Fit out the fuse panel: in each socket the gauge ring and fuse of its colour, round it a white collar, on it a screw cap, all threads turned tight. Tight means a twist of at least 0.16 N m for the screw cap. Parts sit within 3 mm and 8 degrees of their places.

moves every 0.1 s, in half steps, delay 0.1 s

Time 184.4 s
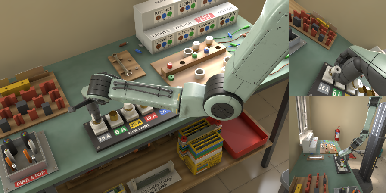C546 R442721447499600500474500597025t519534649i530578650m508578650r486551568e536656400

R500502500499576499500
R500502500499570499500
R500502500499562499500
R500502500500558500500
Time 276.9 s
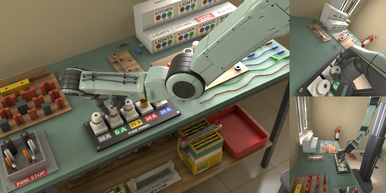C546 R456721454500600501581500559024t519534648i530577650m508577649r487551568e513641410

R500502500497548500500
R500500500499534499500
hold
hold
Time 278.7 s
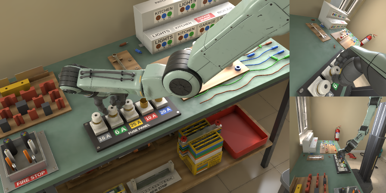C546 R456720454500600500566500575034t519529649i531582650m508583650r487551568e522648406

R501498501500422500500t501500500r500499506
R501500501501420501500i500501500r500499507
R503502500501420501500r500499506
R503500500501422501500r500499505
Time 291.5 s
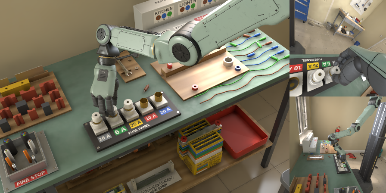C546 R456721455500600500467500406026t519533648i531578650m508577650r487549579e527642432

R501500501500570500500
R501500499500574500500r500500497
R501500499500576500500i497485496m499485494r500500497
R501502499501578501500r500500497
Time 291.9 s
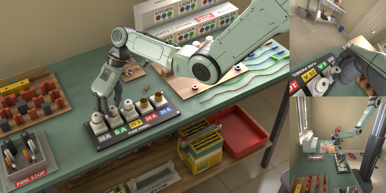C546 R456721455501600500424501435024t519534648i531577650m508577650r487548574e541653421

R501502499501576501500i497485495r500501497
R501500499500570503500r500501497
R500502500500566503500
R499502499501564501500t504529490r500501497
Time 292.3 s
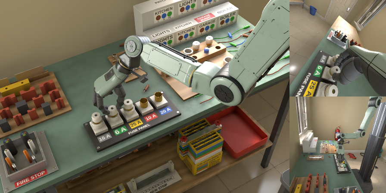C546 R456721455500600499401500485024t519534649i531578650m507577650r487549570e553660410

R499500499503558500500
R499500499501556501500
R500502500501554501500r500502499
R500500500500552500500
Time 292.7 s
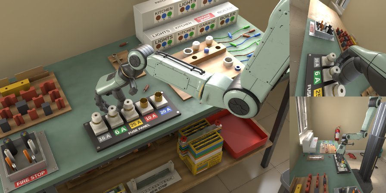C546 R456721455500600500404500530023t519534649i531577650m507576650r487550568e559662403

R499500499500550500500
R499502499501550501500
R499500499501552501500
R499500499501552499500
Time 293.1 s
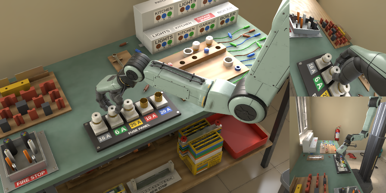C546 R456721454500600500423500564023t519534649i531577650m507576650r487552567e559662400

R499502499501554499500
R499500499500556500500
R499500499500558500500
R499500499501562499500
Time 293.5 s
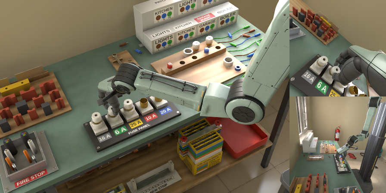C546 R456721454499600499456500590023t519534649i531578650m507576650r487552567e554661400

R499502499501566499500
R497502500501570499500
R497500500499574499500
R497500500499578499500
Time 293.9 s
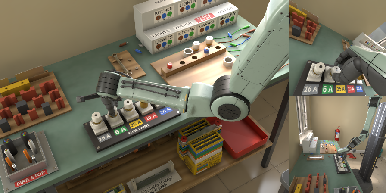C546 R456722454499600500505500600023t518534648i531577650m507577650r487552567e540657402

R500502500500582497500
R500502500500582497500
R501500499499574499500t511529490m500483492
R501500499499566499500
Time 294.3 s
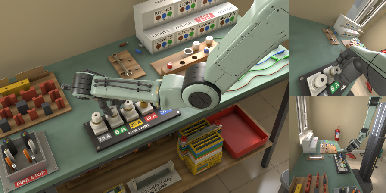C546 R456722454499600501561500579022t511536648i531576649m507578650r487552567e521647407

R501500499497562497500t515528491
R501500499499558499500t518528491m499482492
R504502496499552499500
R505502494499536499500
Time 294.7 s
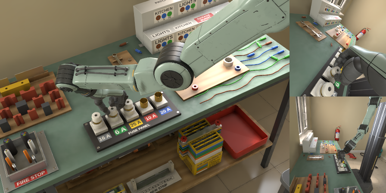C546 R455721455499600501589500546022t511536647i531574649m509580651r487552567e507634414

Rt519528491i497490497m498479491
R505502491497506497500
Rt509527490i498492497m498478490
Rt498521492i499492497m498478490
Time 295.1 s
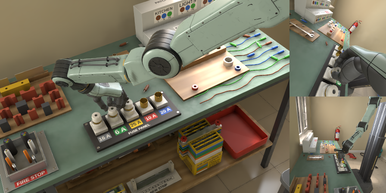C546 R455721456500600501593500536013t530543646i530571648m508580651r487552567e503631416

R502502486t491515494m499484494
hold
Rt491516494i499493498m500483494
Rt495515494i499492498m499482493
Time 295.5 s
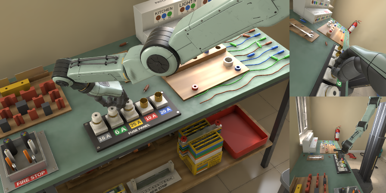C546 R455722456500600501594500535005t532549644i530569648m508578650r487552567e503630416

Rt495511496i499495498m499484494r500499501
Rt492497501i500504500m500493496r500498505
Rt490483504i501512502m500502499r500497508
Rt490480504i501514502m500505499r500499506
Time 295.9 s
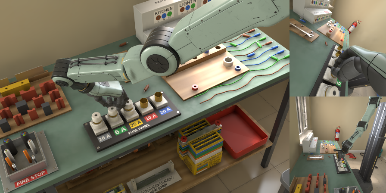C546 R456721456500600501594500535011t533546645i530573648m509579650r487550572e503630416

Rt488479504i500512502m500505500r500499507
Rt486486501i500505500r500499505
Rt492495500i500501500m500501500
R500500503t498502500i500499500
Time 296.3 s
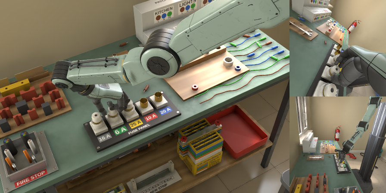C546 R456722454500600500594500535040t517525649i531584650m508584650r487548579e503630415

Rt502504500m500499500
hold
hold
R499498499500486500500
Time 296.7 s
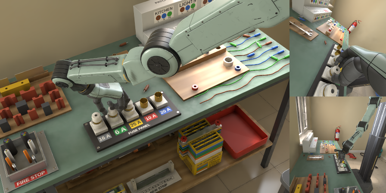C546 R456722454500600500594500535036t519528649i531583650m508583650r487548579e503631415

R500496500500472500500
R501498499500458500500
R501498499500448500500
R501500499501440501500
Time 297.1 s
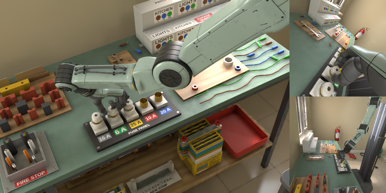C546 R456721454501600500579500561036t519528649i531583650m508583650r487548579e514641410

R501502499501432501500
R503502500500424500500
R501500501500420500500
R501500501500418503500
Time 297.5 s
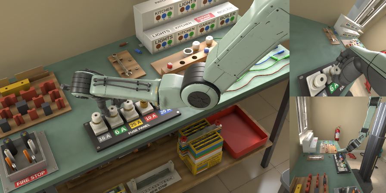C546 R456721454501600499534500594036t519528649i531583650m508583650r487548579e532653403

R500502500500418503500
R500506500501422501500
R500506500501434501500
R500506500500452503500
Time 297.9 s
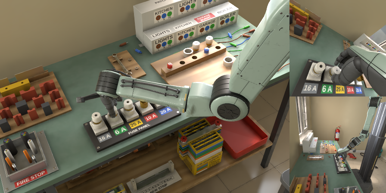C546 R456722454501600500477500597036t519528649i531583650m508583650r487548579e549660400

R500506500500470503500
hold
hold
hold
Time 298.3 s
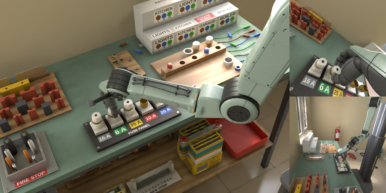C546 R456722454500600500464500593036t519528649i531583650m508583650r487548579e553661400

Rt500502500i500498500m500498500
Rt500506500i500495500m500495500
Ri500495500m500495500
R500500500500504500500t500506500i500495500m500494500
R500500500500518500500t500501500i500499500m500499500
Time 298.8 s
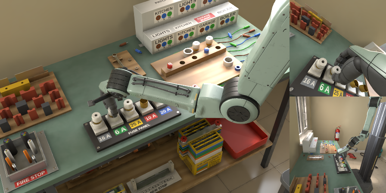C546 R456722454500600500465500594027t519532649i531579650m509579651r487548579e552661400

R500500500500534500500t501512497i499495499m499494498r500500499
R500502500499554499500t503523493i498490497m499489495r500500497
R500500500499568499500t505531489i498485495m499485493r500500496
R500500500500570500500t507528490i498486495m499486494r500500496
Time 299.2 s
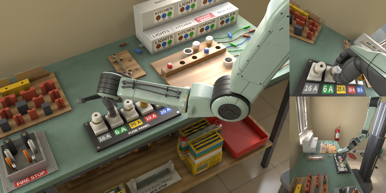C546 R456723454499600500502500600024t513535648i531577650m508579650r487548576e542658401

R503500500501562499500t511529490m499484493r500500497
R504498501500546497500t515528490r500500497
R503498500499524499500t517528491r500501497
hold
